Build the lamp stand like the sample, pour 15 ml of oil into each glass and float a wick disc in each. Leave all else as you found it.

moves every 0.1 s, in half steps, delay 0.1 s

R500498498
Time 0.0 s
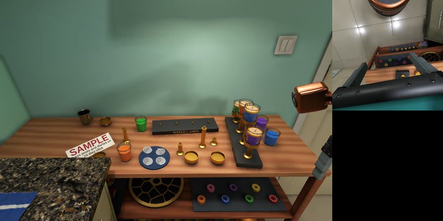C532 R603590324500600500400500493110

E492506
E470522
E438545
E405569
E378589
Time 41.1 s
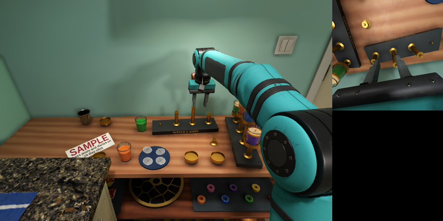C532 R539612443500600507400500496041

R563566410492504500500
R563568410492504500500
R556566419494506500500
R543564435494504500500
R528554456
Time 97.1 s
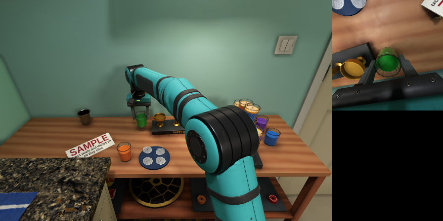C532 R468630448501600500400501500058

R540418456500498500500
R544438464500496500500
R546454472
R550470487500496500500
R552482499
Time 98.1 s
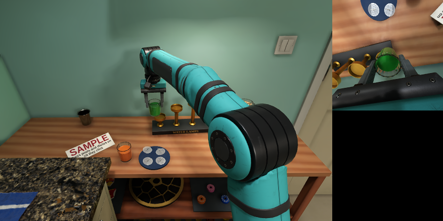C532 R486611443500600500400500496058

R523504525
R515516515
R510520506
hold
R502504500500498500500
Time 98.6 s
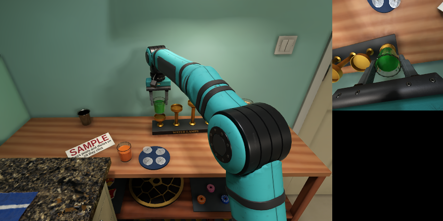C532 R491611449501600500400500495058

hold
R502498498
hold
hold
R502502498
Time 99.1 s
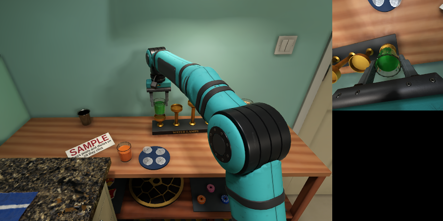C532 R492613449501600500400501494058

R502510498
R500520498502500500500
R500524498
R502524498
R502522498
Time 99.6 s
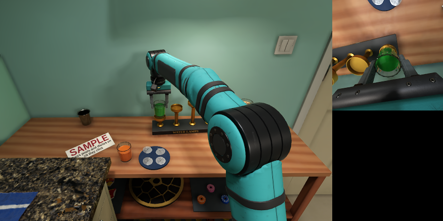C532 R491617449501600500400501494058

R502518498
R502512498
hold
hold
hold
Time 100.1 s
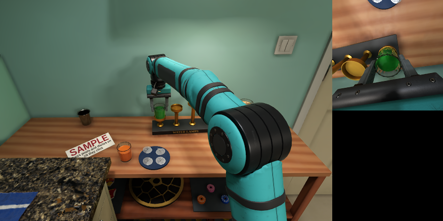C532 R491621449501600500400501494058

R502500500500500500514
hold
hold
hold
R502496496
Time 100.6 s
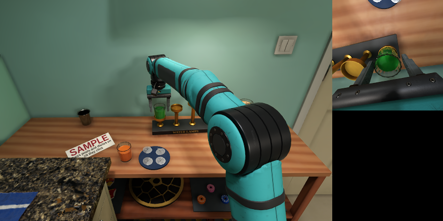C532 R492621449501600500400501494072

hold
hold
hold
R502482498
R502466498
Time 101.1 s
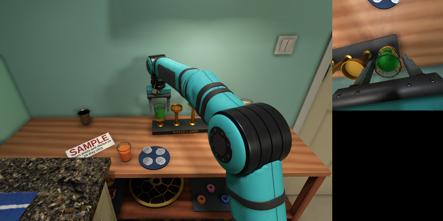C532 R492621449501600500400501494072

R500444496
R496432494
R491436483
R482452471502502500500
R469476452
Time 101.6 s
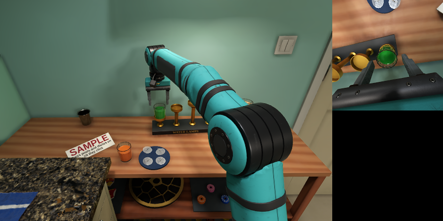C532 R490610448501600500400501494072

R458496436504502500503
R446514417504502500500
R437524405504504500500
R433530397504504502500
R430532395504504502500
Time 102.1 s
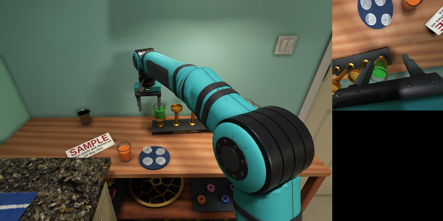C532 R479611432501600503400501497075

R431530396504504502500
R429530396506504502503
R430530397
R431532397504502500500
R441536409504502500500
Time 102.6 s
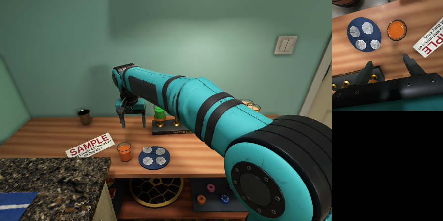C532 R464618410500600507400500499078

R451538428
R468538452502502502500
R482534472
R494522486
hold
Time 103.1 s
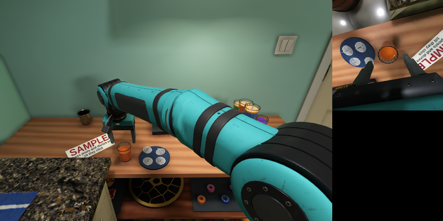C532 R455627398500600509400500500078

hold
hold
R502508500
R502522500
R500540502
R500550502
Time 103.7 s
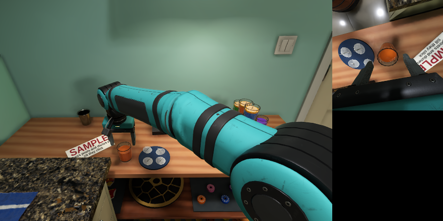C532 R455629398500600509400500500078

R502546500
R502536500
R502520498
R502508500
hold
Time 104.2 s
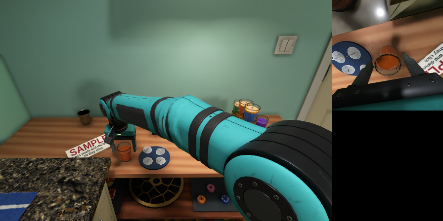C532 R455638398500600509400500500078

R502498498500500500476
hold
hold
hold
hold
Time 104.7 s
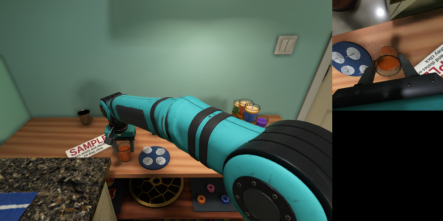C532 R455639398500600509400500500059

hold
R502484498
R504470500
R510452502
R520442506
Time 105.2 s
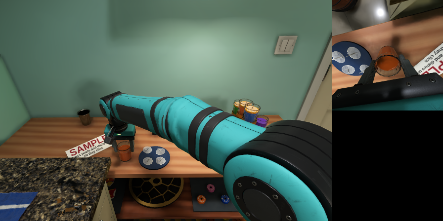C532 R455638398500600509400500500059

R538434514
R556430524
R574428534500498500500
R586432542
R592438550500496500500
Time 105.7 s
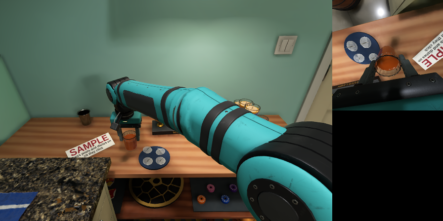C532 R463625402500600508400500500059

R594442554
R592444561502496500500
R589444563
R587444566
R586446568500498498500
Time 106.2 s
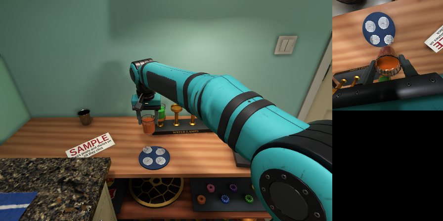C532 R481613413499600508400500498059

R586446572
R584448574500498498500
R582450575500498500500
R575452577500496500500
R567458575
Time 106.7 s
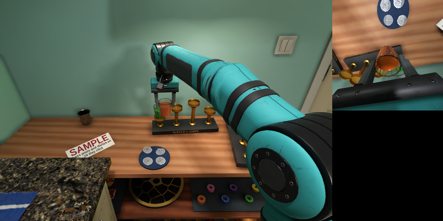C532 R500602430500600508400500496059

R555466570
R541476564
R527488557
R518502547
R510516537
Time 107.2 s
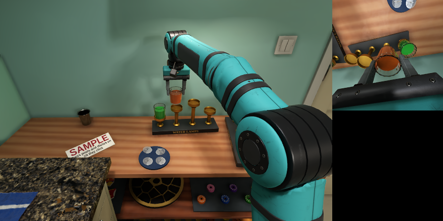C532 R511595445500600508400500495059

R507522520
R503524510
R502516502
hold
hold
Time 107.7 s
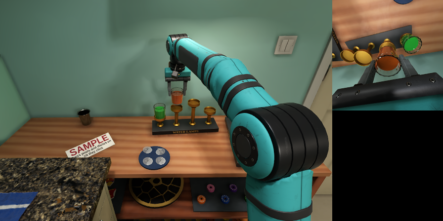C532 R513600451500600508400500495059

hold
R502496498
hold
R502500498
R500508498
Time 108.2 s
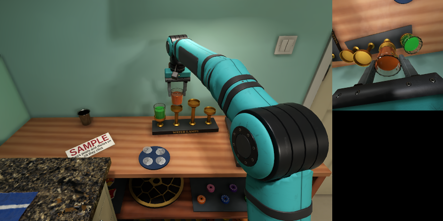C532 R513601451500600508400500495059

R500516498502500502500
R500522498
R502524498
R502524498
R502520498
